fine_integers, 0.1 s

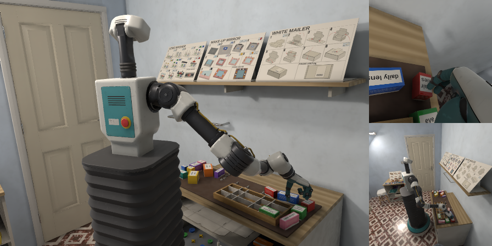R 329 -629 84, 1 1 -100, 56 -83 0, 69, tips 15 5 125, 24 88 125, 6 89 125, -10 40 66, -22 39 59. Base. Camera -876 -661 699, 88 43 -21, 42 -90 -6
32919,-62917,8384,-30049,-9124,-227,6904,1507,466,12452,2369,8833,12531,617,8907,12519,-975,4048,6624,-2161,3932,5935,0,0,0

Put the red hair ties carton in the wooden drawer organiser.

34643,-64770,8403,-29143,-11711,-107,6949,1524,456,12455,2369,8925,12530,620,8818,12517,-977,4057,6625,-2111,3886,5873,-5,-13,0
